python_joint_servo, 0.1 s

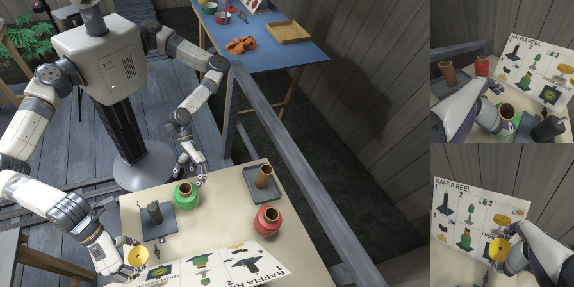R joints 63 59 -50 82 61 -59 61, 696 -399 199, 26 42 -87, 85 -53 0, 49, tips 14 13 124, 24 77 126, 5 78 125, -10 43 56, -22 42 51. L joints 79 16 -88 96 29 -60 126, 615 -125 166, 20 -68 -71, -96 -28 0, 76, tips 15 -1 125, 24 -92 125, 6 -92 125, -10 -40 66, -21 -39 60. Torso joints 663. Camera 925 -374 906, -37 48 -80, 76 65 4
right.servo_j([1.103, 1.026, -0.878, 1.434, 1.071, -1.035, 1.057])
right.gripper.move(0.049)
right.move_thumb(0.014, 0.013, 0.124)
right.move_index(0.024, 0.077, 0.126)
right.move_middle(0.005, 0.078, 0.125)
right.move_ring(-0.010, 0.043, 0.056)
right.move_little(-0.022, 0.042, 0.051)
left.servo_j([1.374, 0.278, -1.544, 1.669, 0.514, -1.041, 2.201])
left.gripper.move(0.076)
left.move_thumb(0.015, -0.001, 0.125)
left.move_index(0.024, -0.092, 0.125)
left.move_middle(0.006, -0.092, 0.125)
left.move_ring(-0.010, -0.040, 0.066)
left.move_little(-0.021, -0.039, 0.060)
torso.move(0.663)

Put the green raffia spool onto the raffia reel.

right.servo_j([1.103, 1.026, -0.878, 1.433, 1.071, -1.034, 1.055])
right.gripper.move(0.034)
right.move_thumb(0.016, 0.032, 0.122)
right.move_index(0.024, 0.069, 0.125)
right.move_middle(0.005, 0.069, 0.123)
right.move_little(-0.021, 0.042, 0.051)
left.servo_j([1.352, 0.249, -1.550, 1.631, 0.488, -1.028, 2.206])
left.gripper.move(0.066)
left.move_thumb(0.015, -0.011, 0.126)
left.move_index(0.023, -0.086, 0.126)
left.move_middle(0.006, -0.087, 0.125)
left.move_ring(-0.010, -0.041, 0.065)
left.move_little(-0.021, -0.040, 0.059)
